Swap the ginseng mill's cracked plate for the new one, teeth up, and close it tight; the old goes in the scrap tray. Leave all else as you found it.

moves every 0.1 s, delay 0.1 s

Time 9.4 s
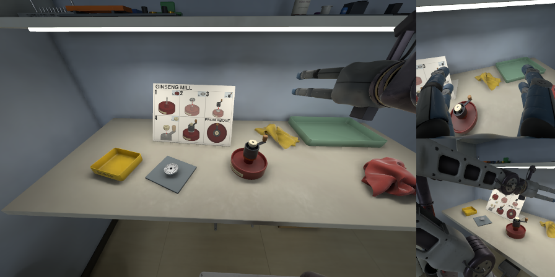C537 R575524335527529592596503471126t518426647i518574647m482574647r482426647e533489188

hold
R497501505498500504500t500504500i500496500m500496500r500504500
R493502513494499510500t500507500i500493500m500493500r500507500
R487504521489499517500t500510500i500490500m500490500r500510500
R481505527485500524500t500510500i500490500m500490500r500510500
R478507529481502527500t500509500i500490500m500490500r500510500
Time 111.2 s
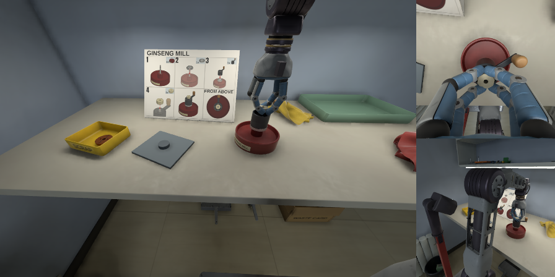C537 R546547354500600500600500501000t519491646i518505645m482512646r482494645e551472260

Rt500494500i500507500m500506500r500493500
Rt499489500i500515501m500511500r500486501
Rt499488500i500522502m500514500r500479502
Rt499492500i500524503m500508500r500476503
Ri500519502m500502500
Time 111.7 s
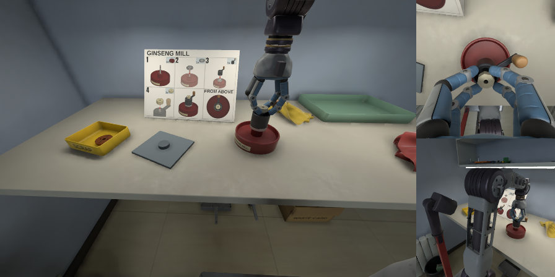C537 R546547354500600500600500501024t519478646i518519645m482523646r482481645e551472260

R500498500t500498500i500504501m500499500r500497501
R500491500501500500500t500497500m500501500
R500482499503500500500t500496500i500498500m500504500r500501500
R500474496511501501500t500493500i500503500m500507500r500496500
R501469491519502501500t500491500i500507500m500509500r500492500
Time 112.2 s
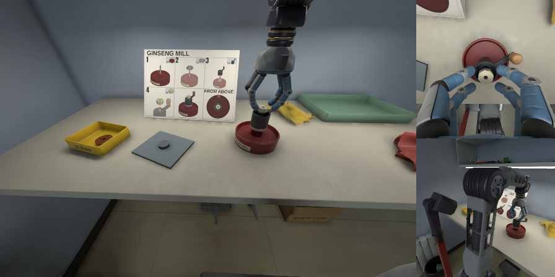C537 R546542354500600503600500500038t518473646i518528646m482526646r482472646e551472259

R501467481525503502500t500489500i500510500m500511500r500490500
R501470474526503502500t500489500i500511500m500512500r500489500
R501473469526503502500t500489500i500512500m500512500r500488500
R501477470523503502500t500490500i500511500m500511500r500489500
R501483476518502501500
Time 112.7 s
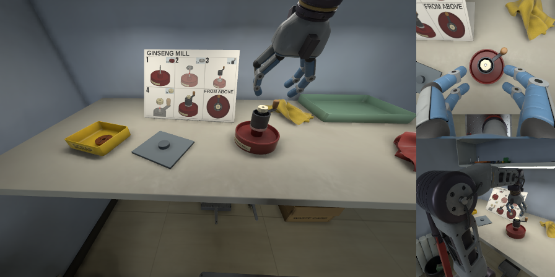C537 R547527344498590544600504496069t518457647i518542647m482542647r482458647e553473225

R501489484512501501500
R500495492506500501500
hold
hold
hold
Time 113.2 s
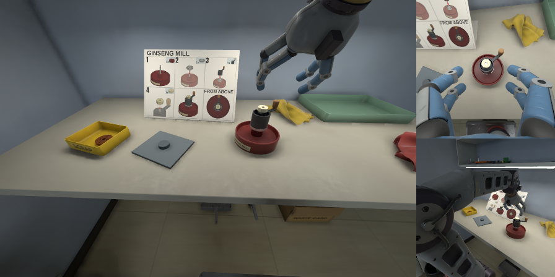C537 R547522338497582557600507495079t518452647i518548647m482548647r482452647e554478208

hold
hold
hold
hold
hold
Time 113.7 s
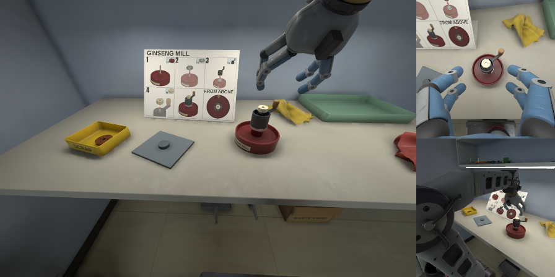C537 R547522338497582557600507495079t518452647i518548647m482548647r482452647e554478208

hold
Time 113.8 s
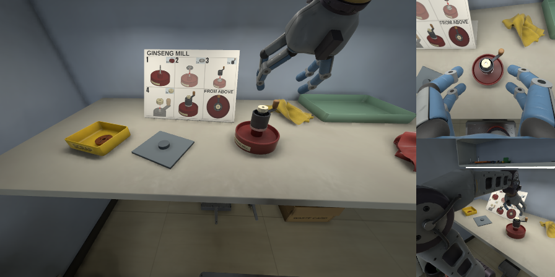C537 R547522338497582557600507495079t518452647i518548647m482548647r482452647e554478208

hold
hold
hold
hold
hold
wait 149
done
